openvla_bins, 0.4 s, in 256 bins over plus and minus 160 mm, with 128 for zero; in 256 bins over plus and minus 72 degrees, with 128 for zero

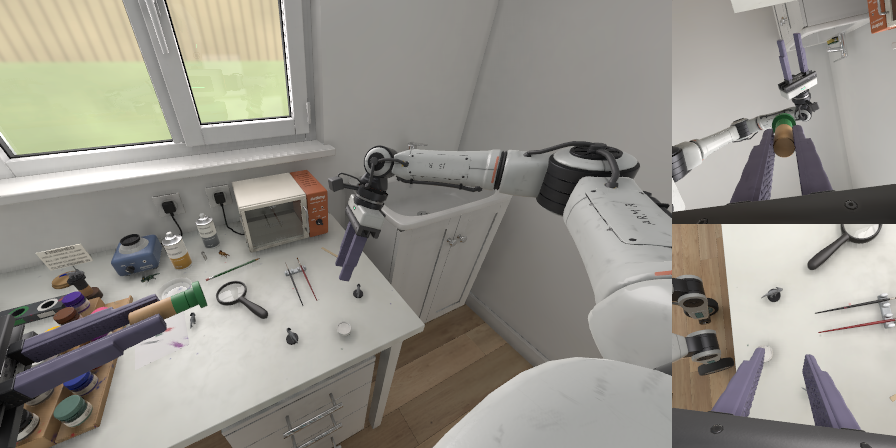R 17 105 593, -30 89 34, -15 -40 91, 48. L -229 113 306, 82 -33 48, -57 -54 62, 22. Base. Head -35 34. Camera 581, 0 -83 -56

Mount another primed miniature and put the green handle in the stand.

148 132 160 154 72 84 95 128 129 128 58 157 87 0 128 128 128 128 128
